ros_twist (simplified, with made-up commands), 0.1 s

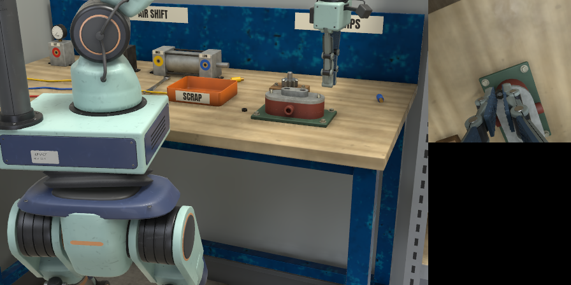R 370 -436 105, 1 1 -100, -93 36 -1, 12. Camera -1048 -367 487, 92 14 -36, 14 -99 -2

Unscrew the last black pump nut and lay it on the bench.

twist: {linear: {x: 0.024, y: -0.158, z: -0.033}, angular: {x: 0.02, y: 0.01, z: -0.06}}
gripper: {position: 0.000}
